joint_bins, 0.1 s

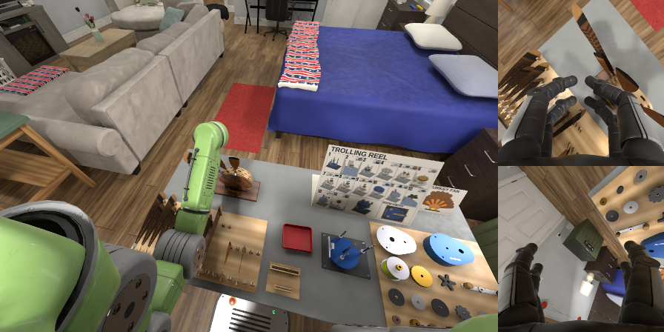R joints 80 -4 57 74 147 105 14, 180 -760 276, 11 -63 -77, 63 64 -44, 126, tips 18 -74 147, 18 74 147, -18 74 147, -18 -74 147. L joints 0 -19 74 64 108 136 -102, 512 285 211, 17 34 -92, 75 -65 -10, 10, tips 19 13 146, 18 -13 147, -18 -14 147, -18 13 147. Torso joints 827. Base. Head 12 52. Camera 106 14 811, 60 13 -79, 21 -98 0

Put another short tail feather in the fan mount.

128 128 128 128 128 128 128 255 128 128 128 128 128 128 128 128 128 128 128 128 127 121 130 132 134 126 118 21 128 128 128 128 128 128 128 128 128 128 128 128 128 128 128 128 128 128
